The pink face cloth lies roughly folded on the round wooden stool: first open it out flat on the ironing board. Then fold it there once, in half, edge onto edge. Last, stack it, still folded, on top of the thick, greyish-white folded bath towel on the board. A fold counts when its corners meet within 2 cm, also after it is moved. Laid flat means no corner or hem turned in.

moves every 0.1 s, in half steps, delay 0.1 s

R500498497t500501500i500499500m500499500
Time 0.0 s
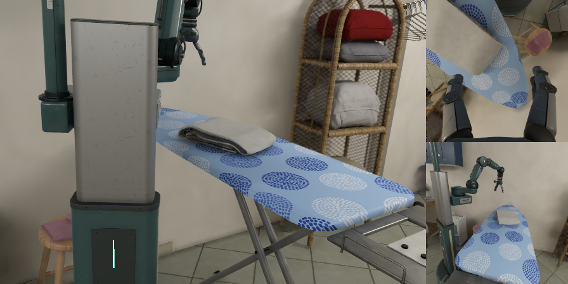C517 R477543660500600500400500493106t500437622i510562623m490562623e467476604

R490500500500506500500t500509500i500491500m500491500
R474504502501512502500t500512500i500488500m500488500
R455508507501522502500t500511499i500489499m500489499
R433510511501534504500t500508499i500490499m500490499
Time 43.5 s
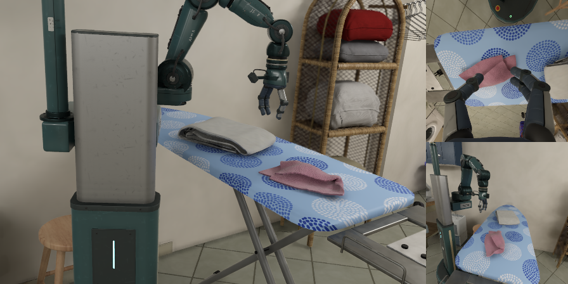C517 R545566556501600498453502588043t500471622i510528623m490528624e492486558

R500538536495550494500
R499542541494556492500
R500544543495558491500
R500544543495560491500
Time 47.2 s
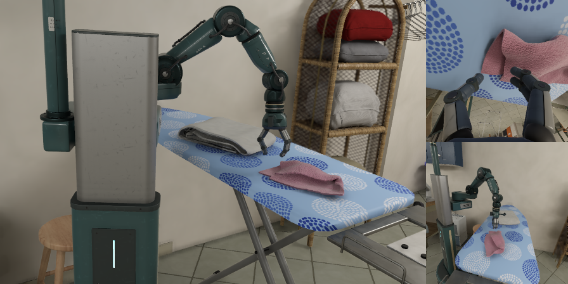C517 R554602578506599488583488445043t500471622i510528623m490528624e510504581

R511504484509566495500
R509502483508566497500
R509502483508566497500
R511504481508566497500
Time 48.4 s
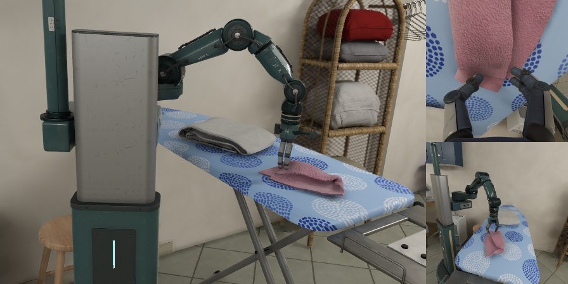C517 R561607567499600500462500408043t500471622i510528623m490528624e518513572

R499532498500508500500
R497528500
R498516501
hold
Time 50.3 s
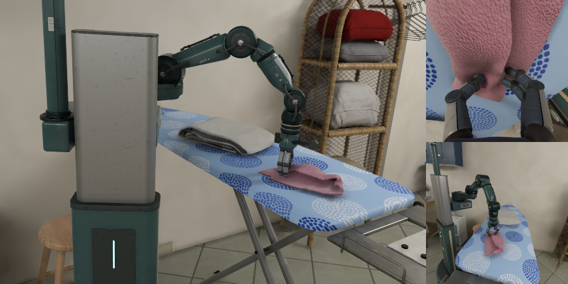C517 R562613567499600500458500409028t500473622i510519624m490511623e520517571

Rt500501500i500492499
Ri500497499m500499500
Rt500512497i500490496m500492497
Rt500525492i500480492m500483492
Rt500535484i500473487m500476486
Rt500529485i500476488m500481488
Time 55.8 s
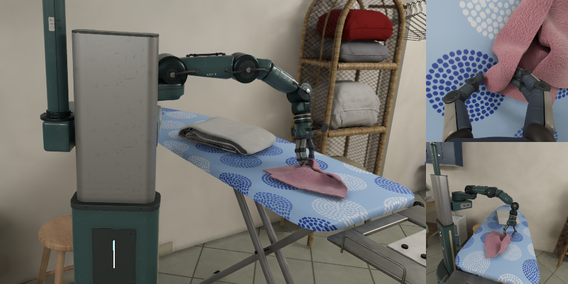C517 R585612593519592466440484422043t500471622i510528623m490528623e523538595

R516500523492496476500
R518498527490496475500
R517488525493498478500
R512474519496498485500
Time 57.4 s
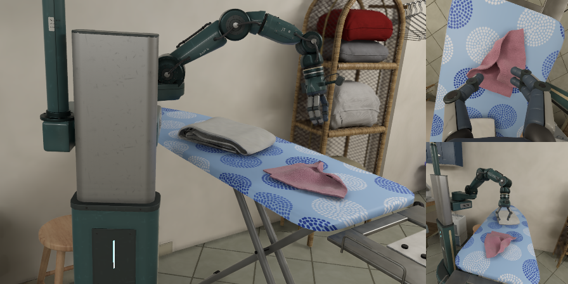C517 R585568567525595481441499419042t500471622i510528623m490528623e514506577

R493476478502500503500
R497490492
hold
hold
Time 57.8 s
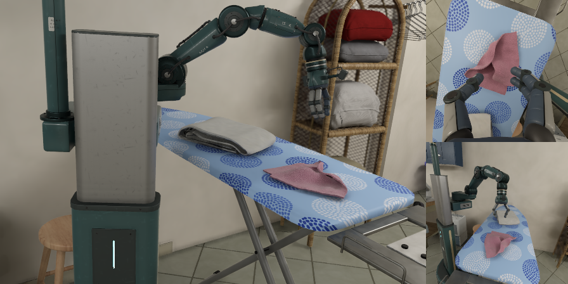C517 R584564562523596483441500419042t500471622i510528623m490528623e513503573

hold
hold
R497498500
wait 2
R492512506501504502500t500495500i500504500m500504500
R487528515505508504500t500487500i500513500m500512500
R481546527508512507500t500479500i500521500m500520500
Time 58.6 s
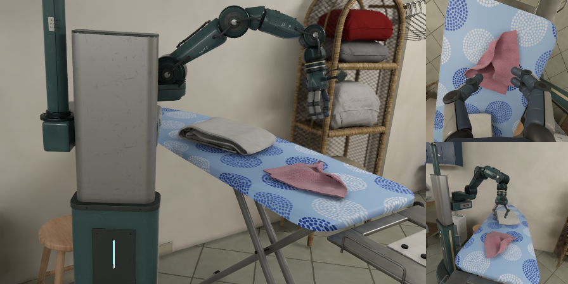C517 R583567564521596484439500421051t500466622i510532623m490532623e513504574

R477564538509516508500t500478500i500522500m500522500
R471580545510520510500
R466588551514522512500
R466592554514524512500
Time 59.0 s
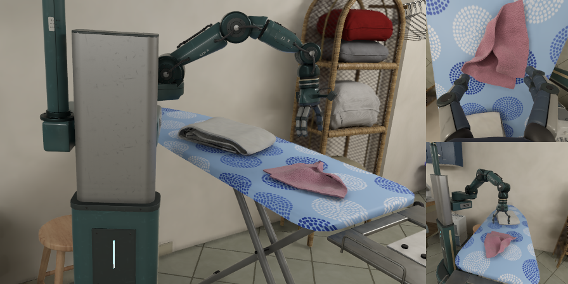C517 R577584574512599490428501431093t500445622i510553624m490553623e515509578

R466592551514524512500
R468584547513522510500
R473572541510518510500
R481558527508512507500
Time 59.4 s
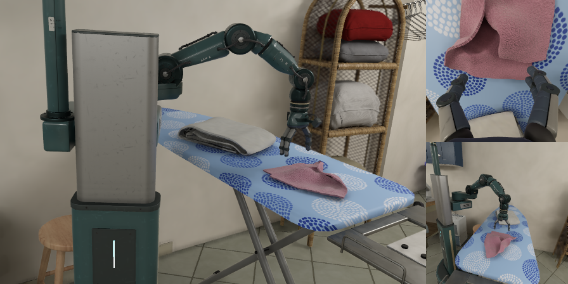C517 R570603584502600497417500444095t500445622i510554623m490554623e519518582

R487544515505508504500
R492536509
R495532504
R498530501
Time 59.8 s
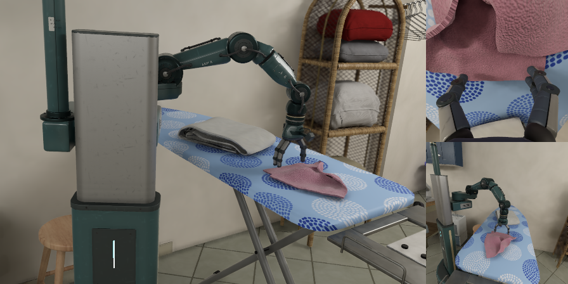C517 R569612587500600500415500447095t500445622i510554623m490554623e521523583

R497526500
R497516500
hold
hold
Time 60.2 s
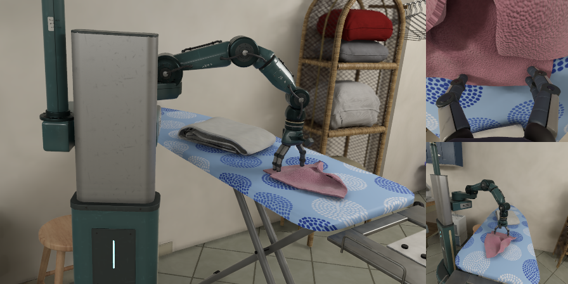C517 R569615587500600499415500447095t500444622i510554623m490554623e522525583

R482508499
R466508498501498502500
R453508501501496502500t500502501
R447508500502496499500t500503501i500501500m500501500
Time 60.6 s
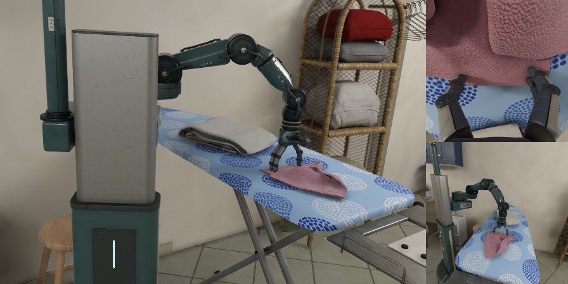C517 R565615587500600500416500446097t500442621i510554623m490554623e521523583

R444508500502494499500t500504501
R443508501t500505501
R446508502501496502500
R446508502501494502500
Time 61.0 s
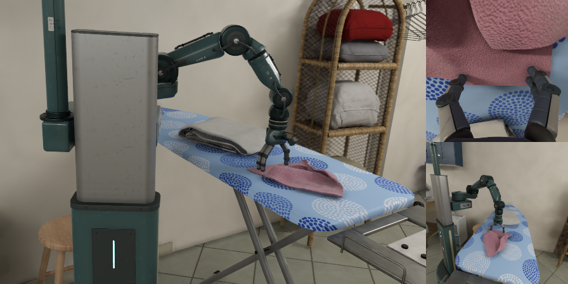C517 R553615587500600500418500442096t500444622i510554623m490555623e514516585

R444508500t500504501
R444506500500496500500
R447502500500496500500t500505501i500502500
R454492500501496502500
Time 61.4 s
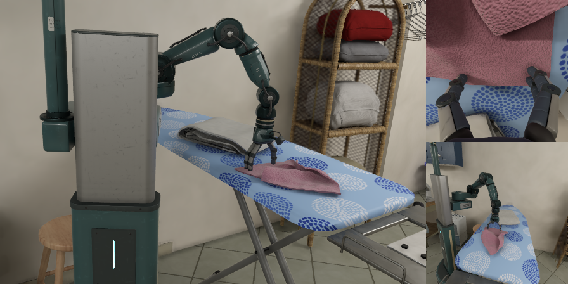C517 R543615587500600499420500439095t500445622i510554623m490555623e509511586

R472468499t500504501
R490446497502498499500t500501501
R504436492500492497500t500498500i500499500m500499500
R515436481498484494500t500497499
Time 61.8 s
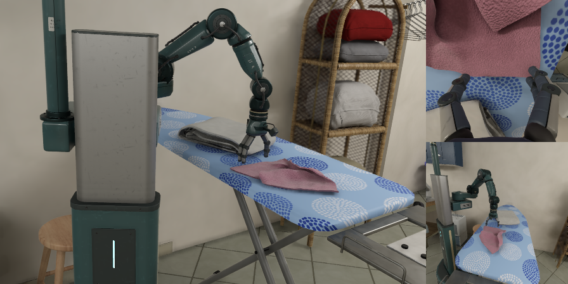C517 R540605587501600500423501436093t500447623i510556623m490555623e503504585

R532432463497470490500
R545426447497456487500
R553422441496450485500t500499500
R556418439494448482500
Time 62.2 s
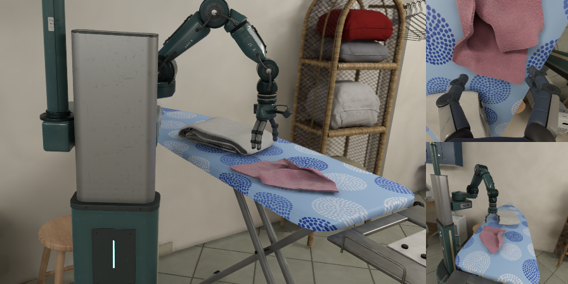C517 R550589576511599499445505417095t500445622i510555623m490554623e499496579

R556418439491448482500
R552420440489448483500
R547428446491452485500
R540438454492460486500
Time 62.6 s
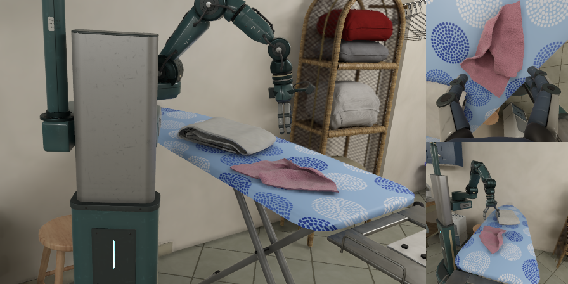C517 R560573565522598499477504403095t500445622i510555623m490554623e497493574

R532452466493470490500
R520468477495480494500
R509484488496490495500
hold
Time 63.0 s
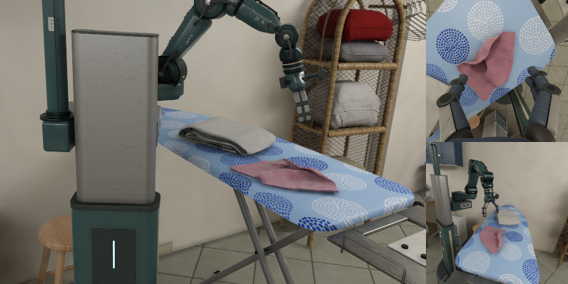C517 R567564557529596500498500400095t500445622i510555623m490554623e497492569

R497500502
hold
hold
hold
R495514506502496499500t500509500i500491500m500492500
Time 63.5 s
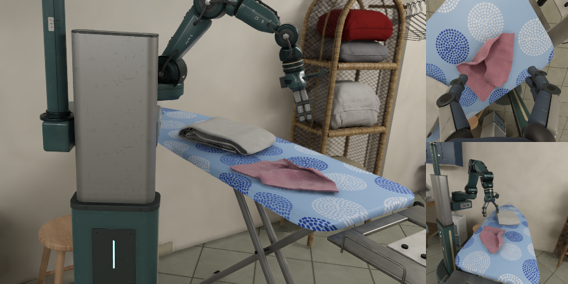C517 R567564558529596499498500400095t500445622i510555623m490554623e497492569

R491532512502490496500t500512500i500488500m500488500
R487554520501480494500t500511500i500488500m500488500e506500495
R485574527501474492500t500507500i500495500m500490500
R483590531503470490500t500504500i500495500m500495500
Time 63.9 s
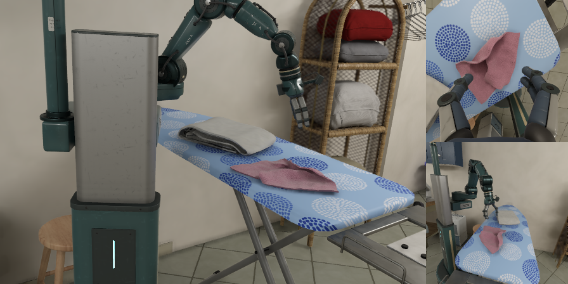C517 R566571560531595503506501400075t500455622i510544623m490544623e498492569

R478598534504466489500t500504500i500495500m500496500
R482590532503468488500t500497500i500496500m500497500
R488578524501474489500t500510500i500488499m500488499
R498566517501484489500t500503500i500499500m500499500
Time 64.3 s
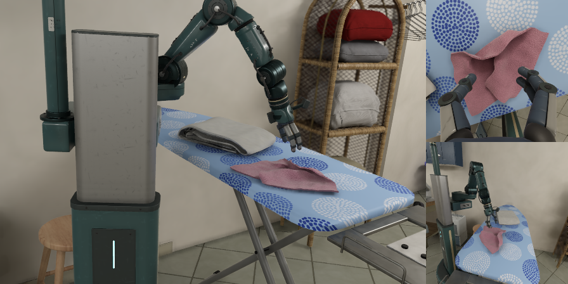C517 R563592567537592513530501404065t500458622i510539623m490538623e504497568

R510556513503494488500t500511499i500493500m500494500
R519548511503498488500t500498500i500504501m500505501
R527542512504498489500i500503500m500504500
R537530515504500492500t500496500i500504500
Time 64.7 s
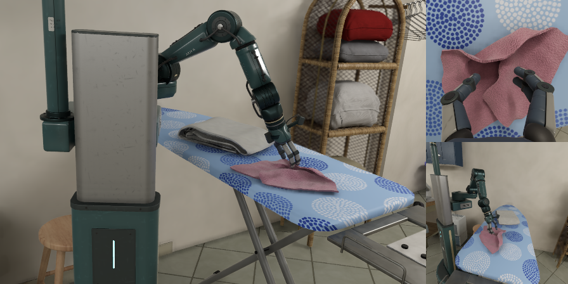C517 R565607571544588518537500407055t500464622i510534623m490534623e508512570

R546516517
R550506519500500497500
R550502519
R550502519
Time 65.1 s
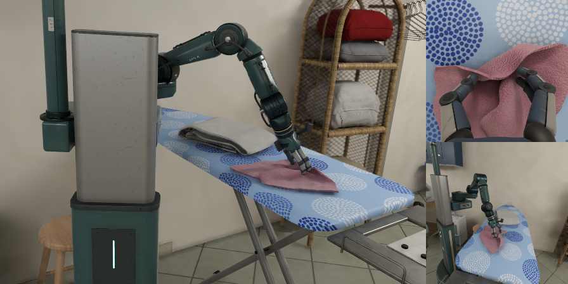C517 R576610575546587519537501407061t500462622i510537623m490537623e515516571

R550502519
R549500518
R551498517
R552498518
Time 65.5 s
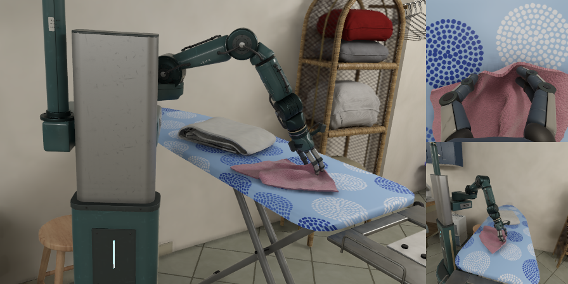C517 R588611579546587519537501407061t500462622i510537623m490537623e524519570

R550494519500500500500
R539472518500500503500
R526444510498500507500
R501420492496496511500
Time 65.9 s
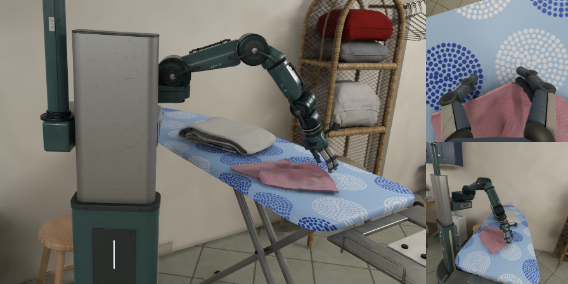C517 R597609582545587519537501407061t500462622i510537623m490537623e527521569

R478406474494492512500
R461404459493488510500
R451406452493484510500
R447408448496482511500
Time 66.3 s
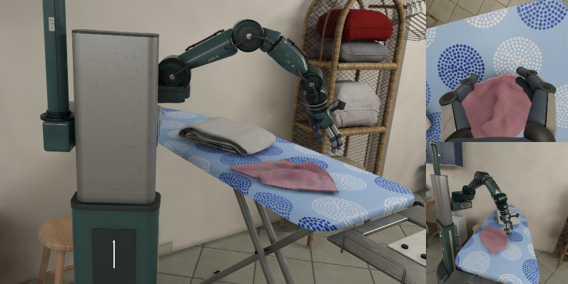C517 R594590577537591517542500409061t500462622i510537623m490537623e522510567

R447410448496482511500
R451418452496484511500
R457428460495486509500
R468446472496490508500
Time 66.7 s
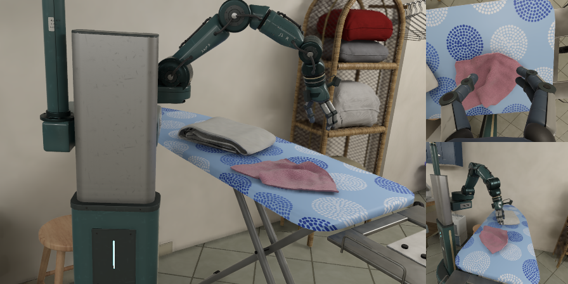C517 R582568565527595517554500416061t500462622i510537623m490537623e510497560

R477462483498492504500
R487480493
R494494499
hold
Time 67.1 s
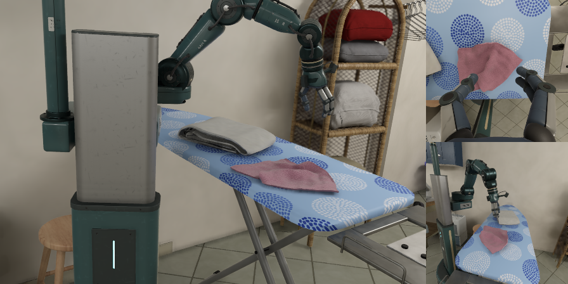C517 R578561561524596517558500418061t500462622i510537623m490537623e508495558

hold
hold
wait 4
R492512499501508504500t500505500i500495500m500495500
R484530495500516507500
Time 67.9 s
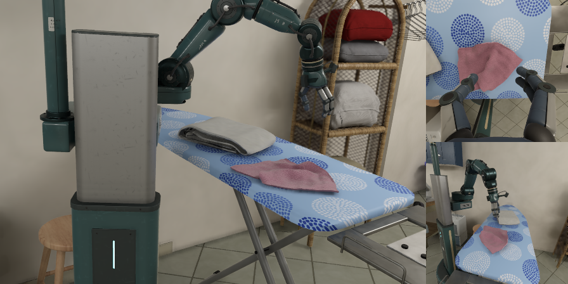C517 R578562561524596517557500418061t500462622i510537623m490537623e508495559

R477550490500526510500t500505500i500495500m500495500
R469566483499538516500t500505500i500495500m500495500
R463582481500546520500t500505500i500495500m500495500
R459594476500552520500t500508499i500494499m500494499
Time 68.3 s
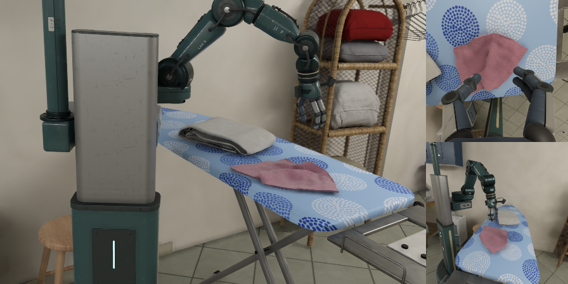C517 R572574558517598513536506407048t500468622i510531623m490531623e510497559

R458600475497556520500t500502500i500498500m500498500
R457598477495556519500t500508498i500493499m500493499
R461588479495550516500t500498500i500501500m500500501
R467576483495542514500
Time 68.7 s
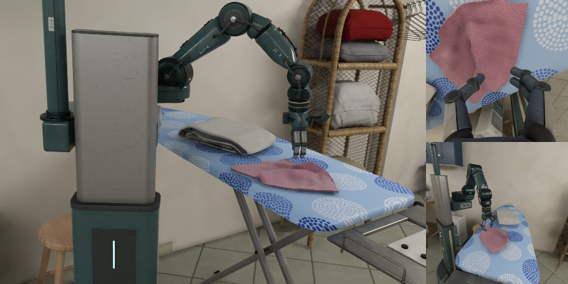C517 R565594553508599507499507400039t500473622i510527623m490527623e515503558

R476558488497528510500t500496501
R485544494498516504500
R493536498498508501500
R494532499498504501500
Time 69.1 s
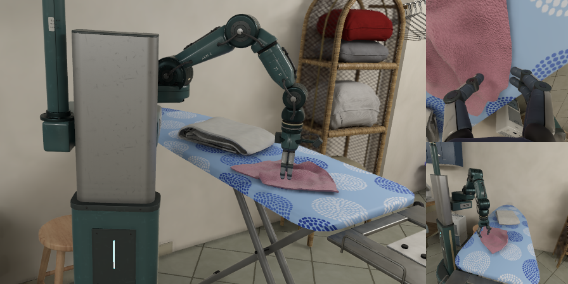C517 R559608550501600504476504403042t500471622i510528623m490527624e520509556

R497530500
R498526501
R498514501
Rm500501500
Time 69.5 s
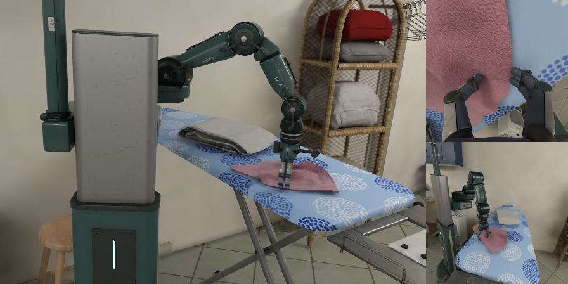C517 R559615549501600504474504404042t500471622i510528623m490527623e522514556

Ri500500501
hold
Rm500502500
hold
Rt500503500i500497500m500497500
Rt500505500i500495500m500495500
hold
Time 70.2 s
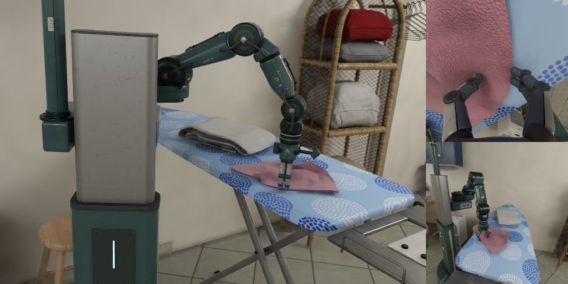C517 R559615549501600504474504404041t500471622i510527623m490527623e522514556

Rt500505500i500495500m500495500
Rt500505500i500495500m500495500
Ri500495500m500495500
Rt500501500i500495500m500495500
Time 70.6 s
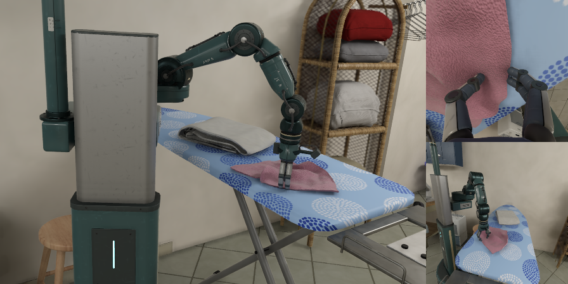C517 R559615549501600504474504404034t500473622i510522623m490521623e522514556

Ri500495500m500495500
Ri500495500m500495500
Ri500495500m500495500
Rt500501500i500495500m500495500
